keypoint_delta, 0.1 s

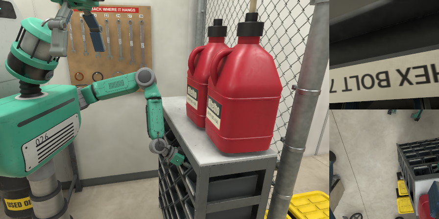R -155 28 394, 0 100 0, 17 0 98, 116. L 153 594 831, 86 51 -1, 0 2 100, 25. Base. Camera 633, 0 34 94, 100 0 0

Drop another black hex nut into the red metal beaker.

R500500500500500500500500500 L480491495505489497509488525 B500500500
